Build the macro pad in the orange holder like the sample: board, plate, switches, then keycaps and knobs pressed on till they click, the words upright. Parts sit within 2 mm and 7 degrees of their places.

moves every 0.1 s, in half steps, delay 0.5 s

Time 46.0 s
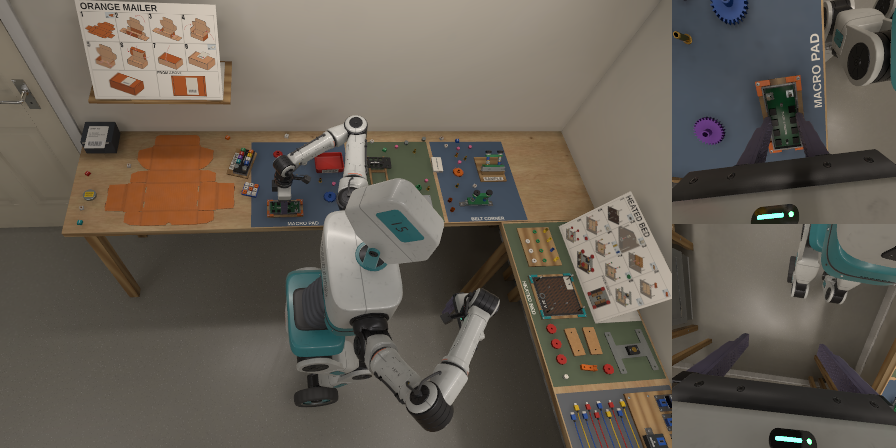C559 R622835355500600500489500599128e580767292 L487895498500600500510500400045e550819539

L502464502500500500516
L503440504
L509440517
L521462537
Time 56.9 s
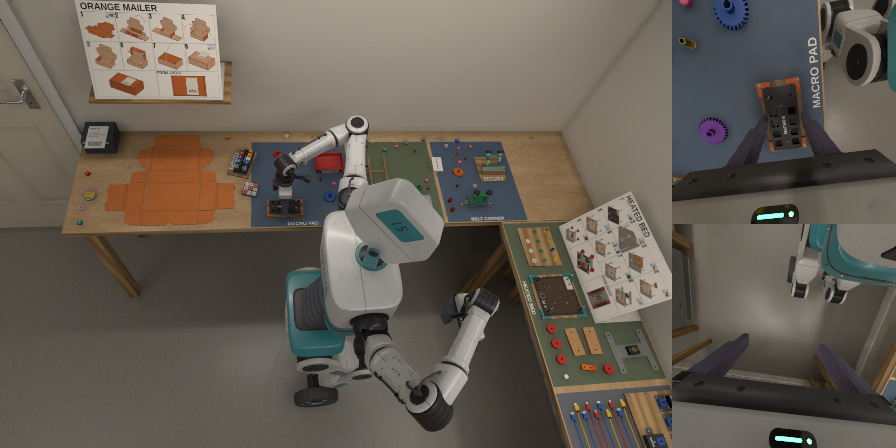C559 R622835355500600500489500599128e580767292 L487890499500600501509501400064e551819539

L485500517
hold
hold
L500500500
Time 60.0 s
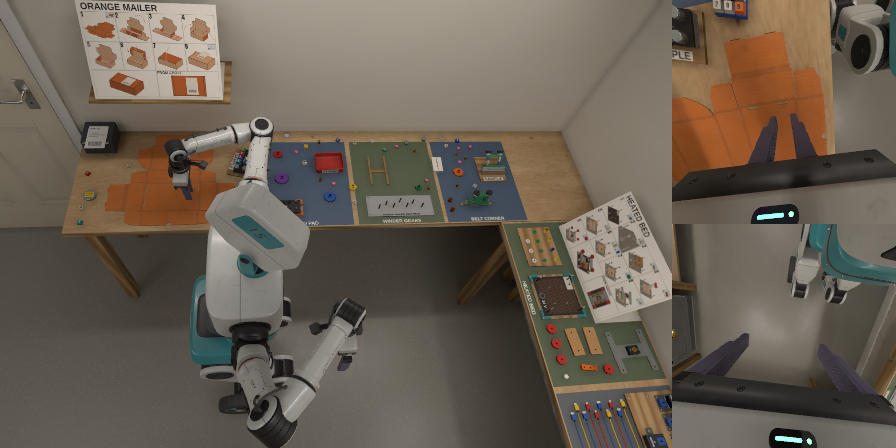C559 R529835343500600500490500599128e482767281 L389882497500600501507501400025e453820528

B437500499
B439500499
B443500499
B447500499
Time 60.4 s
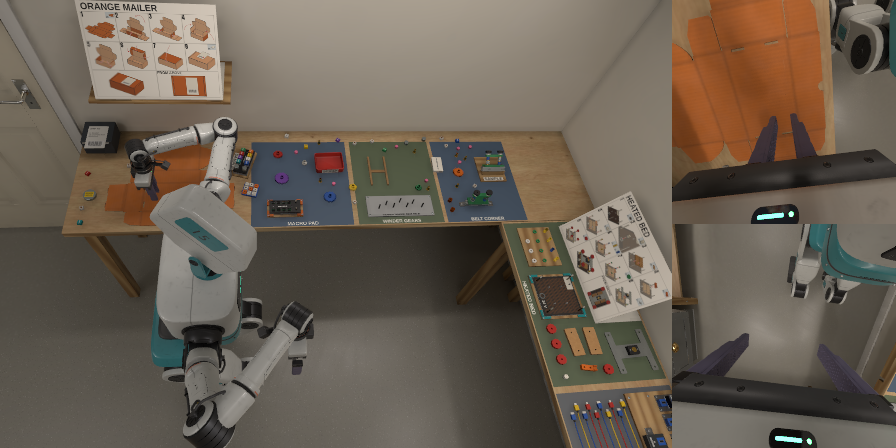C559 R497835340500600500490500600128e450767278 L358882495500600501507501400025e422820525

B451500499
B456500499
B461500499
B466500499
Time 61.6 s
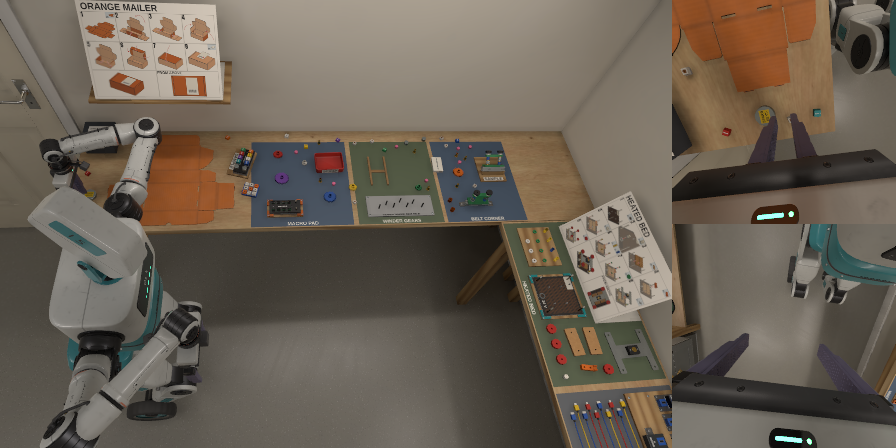C559 R436835334500600500491500600128e392767272 L298882489500600501506501400025e366820519

hold
hold
hold
hold
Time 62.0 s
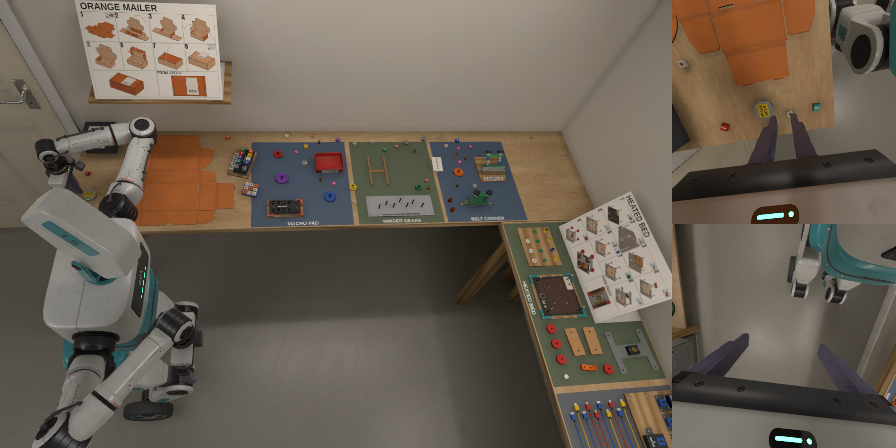C559 R435835333500600500491500600128e391767272 L297882489500600501506501400025e365820519

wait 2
L497504496500496500500
L493508493500490500500
L485514486500480500500
L482518481498472500500
L485516485500476498500
L490510492500486500500
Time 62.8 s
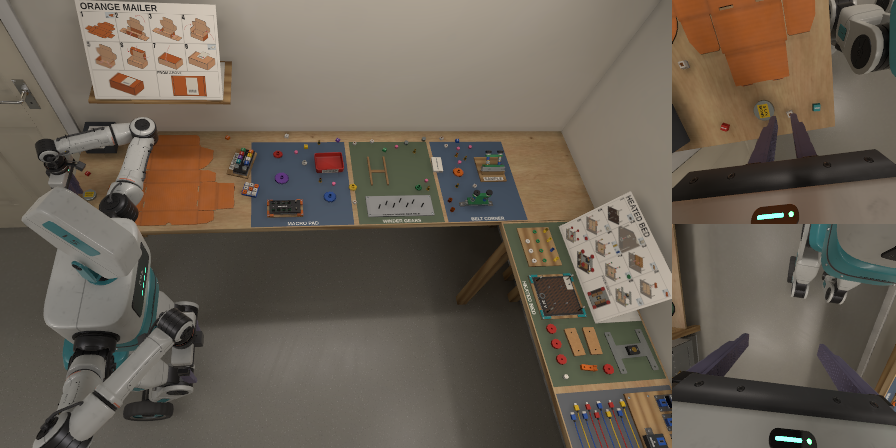C559 R434835333500600500491500600128e391767272 L296882489500600501506501400025e365820519

L495506495500494500500
L500502498500498500500
hold
hold
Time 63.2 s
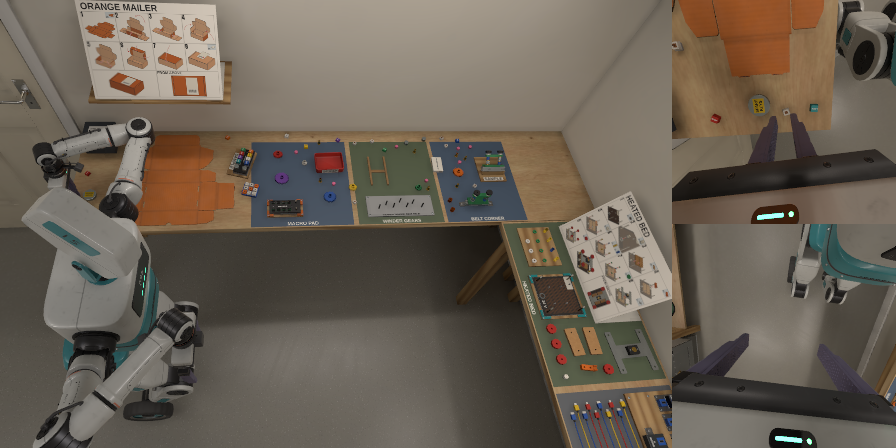C559 R434835333500600500491500600128e391767272 L293885486500600500522500403025e360821519

hold
hold
hold
L502508502500496500500
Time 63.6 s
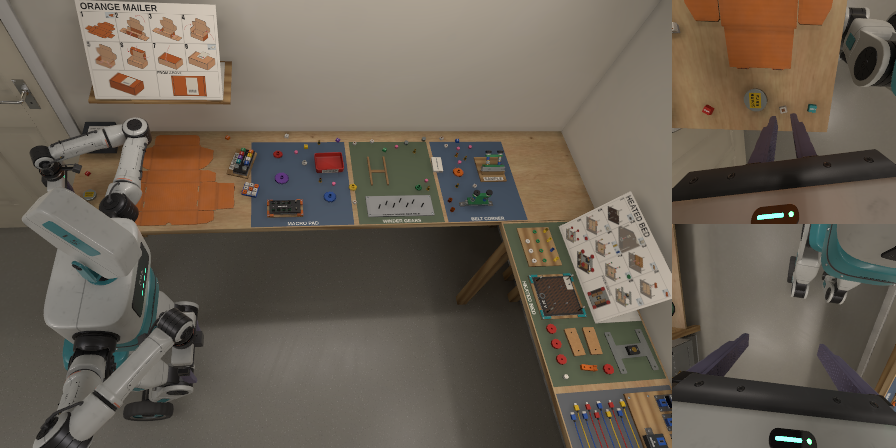C559 R434835333500600500491500600128e391767272 L292886485500600500527500404025e359821519

L506518501500492500500
L511530502500488500500
L511540502500486500500
L509542502
L504536501
L500524502
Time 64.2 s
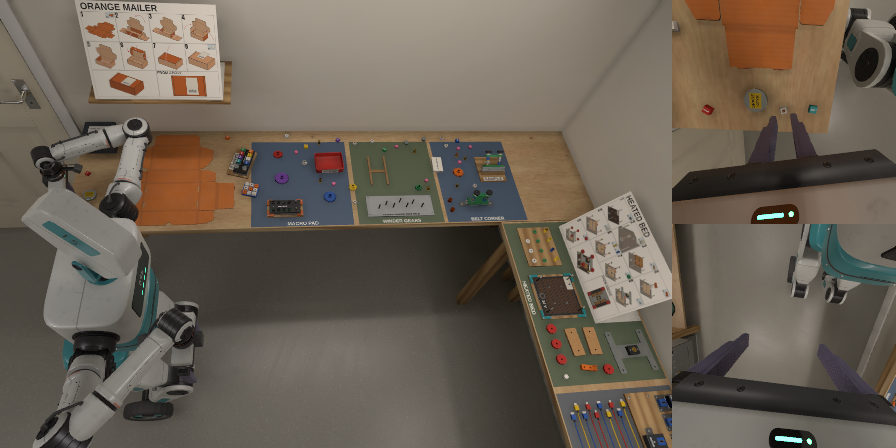C559 R434835333500600500491500600128e391767272 L293888485500600500529500404025e360821519

L500514500
hold
hold
L500504500500498500500
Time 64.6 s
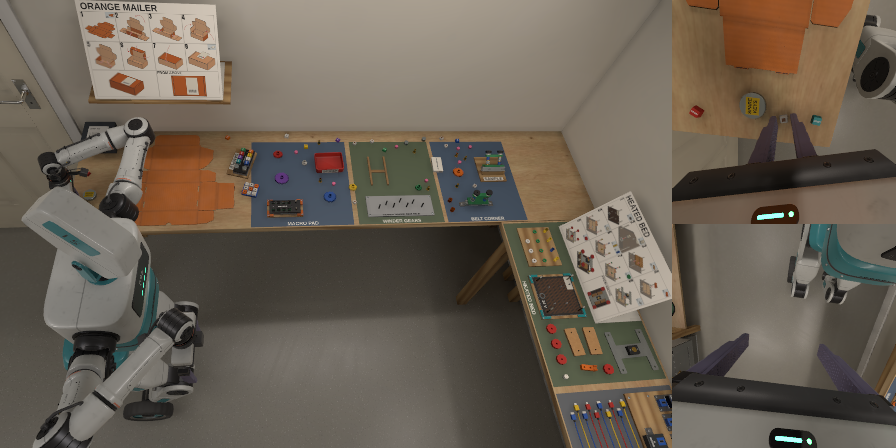C559 R434835333500600500491500600128e391767272 L295897486500600500535500406025e361821519

hold
L500504500500500500500
L500502500
L500498500
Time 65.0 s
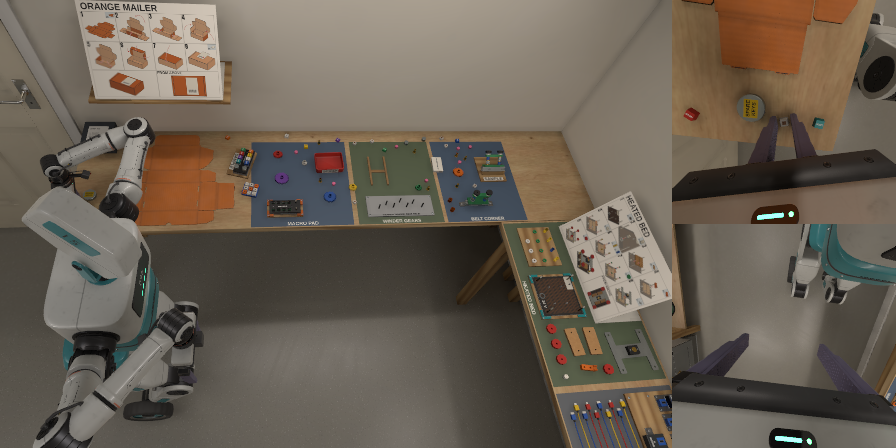C559 R434835333500600500491500600128e391767272 L295898486500600500535500406025e361821519

L500494500
hold
L500498500500500500475
hold
hold
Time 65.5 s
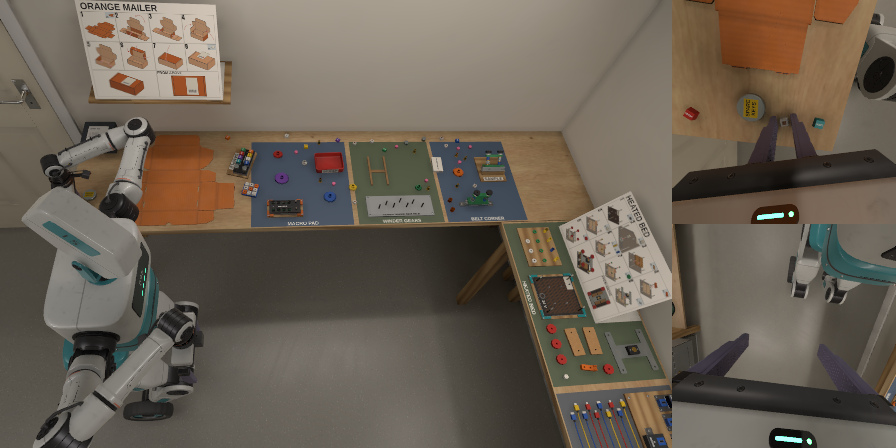C559 R434835333500600500491500600128e391767272 L295898486500600500536500407025e361821519

hold
L500498500
L500490500
L500476500
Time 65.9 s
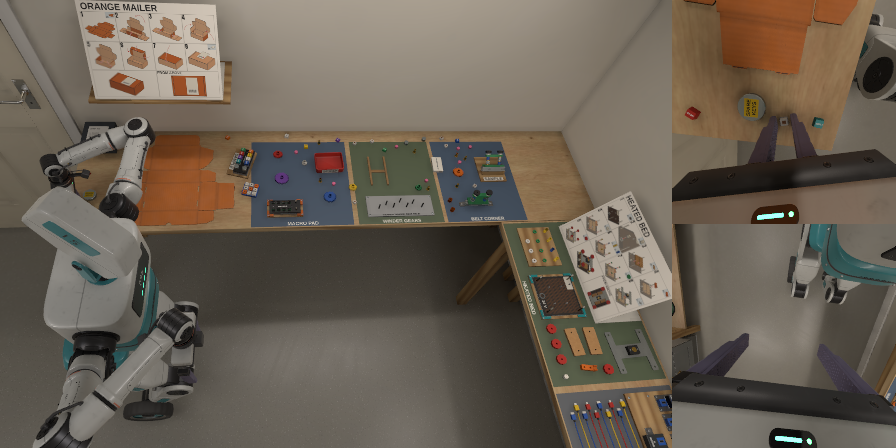C559 R434835333500600500491500600128e391767272 L295898486500600500536500407017e361821519

L500450500
L502426500
L511420504
L525428514
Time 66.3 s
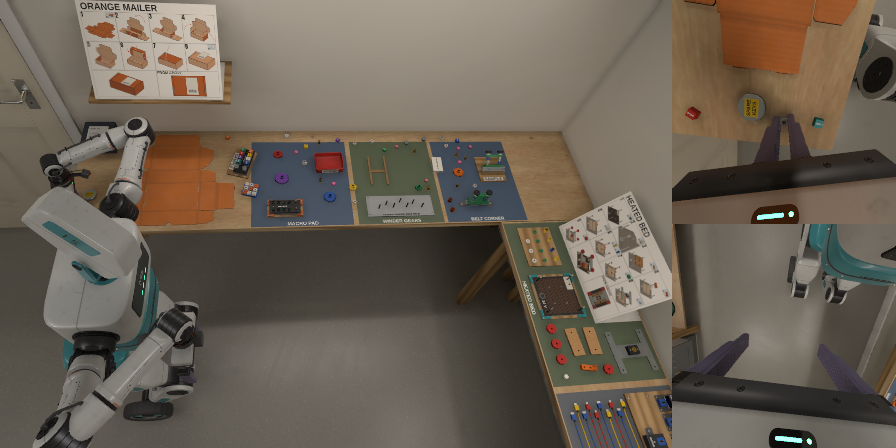C559 R434835333500600500491500600128e391767272 L295897486500600500536500407014e361821519

L550454527500502500500
L573478541500504500500
L591492552500506498500
L603498558500506498500
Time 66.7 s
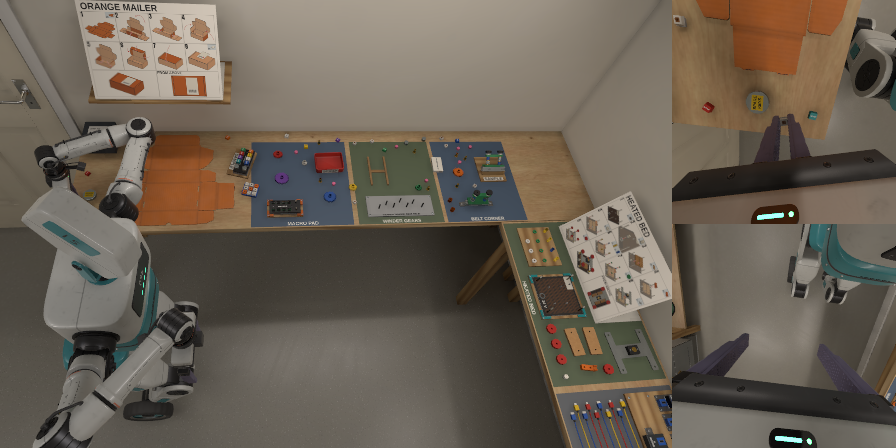C559 R434835333500600500491500600128e391767272 L296882486500600500536500407014e363820519

L609500559500504498500e625498448
L609502559500504498500e619508439
L607500561502506498500e605510433
L607500561502506500500
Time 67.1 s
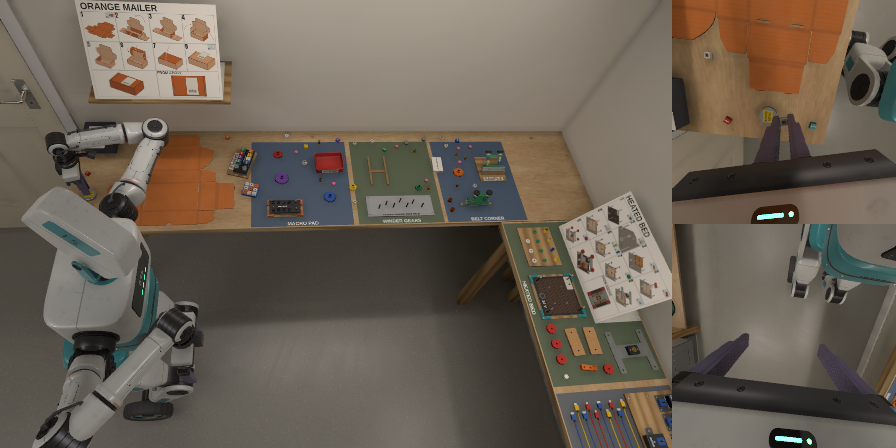C559 R434835333500600500491500600128e391767272 L311876495499600500533500406014e382818516

L608502555502504500500e583498421
L610500546502504498500e574480417
L613498528502506498500e565486412
L616498509500506498500e560502407
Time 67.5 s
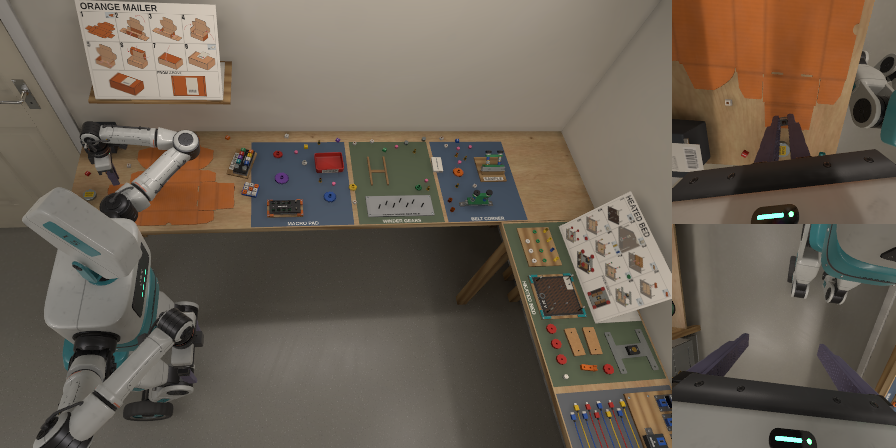C559 R434835333500600500491500600128e391767272 L334876508499600500530500405014e409819503

L616500490500504498500
L618500478500504498500
L619500473500506498500e537484383
L621500473500506498500e525478385
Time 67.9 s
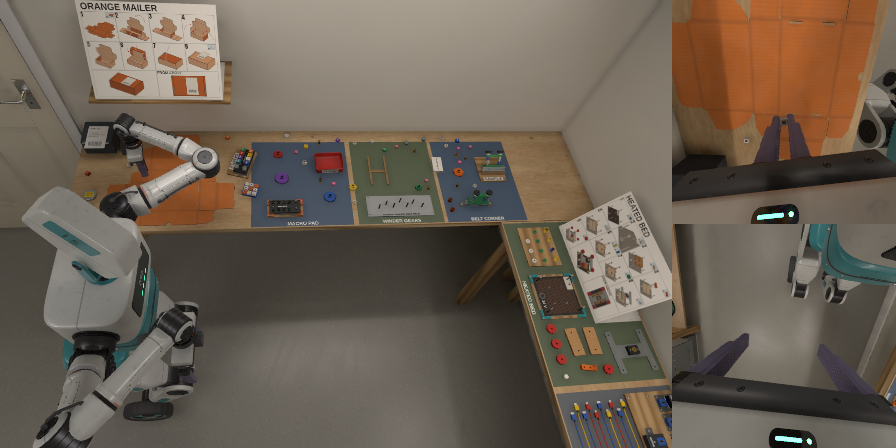C559 R434835333500600500491500600128e391767272 L359876518499600500526500403014e426818484

L619498473500506500500
L619500473500506500500
L619500473500504498500
L619500473500504498500
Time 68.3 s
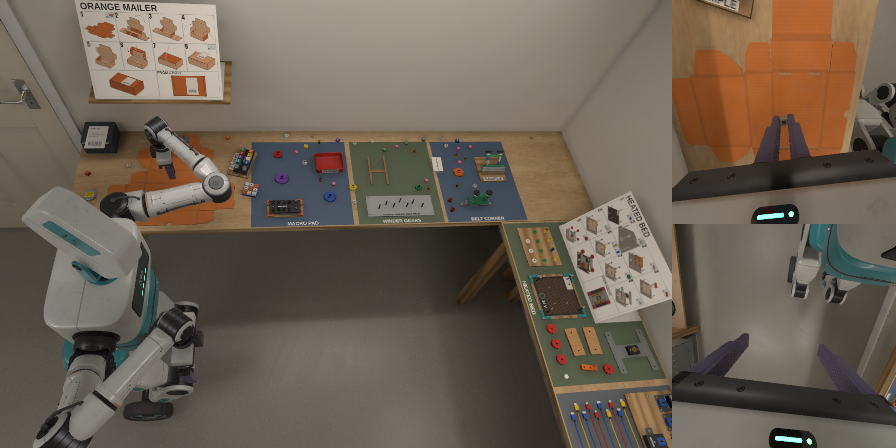C559 R434835333500600500491500600128e391767272 L385876514500600500522500403014e437818460

L621500473500506498500
L621500475
L620500475500504498500
L619500473500506498500e498516480
